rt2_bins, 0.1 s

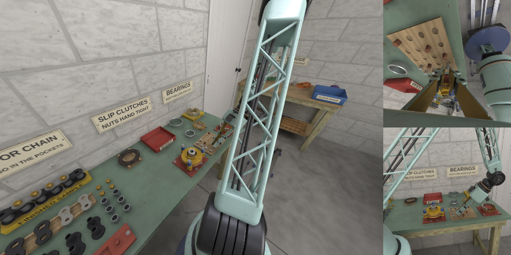R 316 -431 60, 24 59 -77, -92 38 0, 13. Base. Camera 36 144 670, 51 -60 -61, -76 -65 0

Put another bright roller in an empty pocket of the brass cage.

0 128 119 138 128 128 128 242 128 128 128
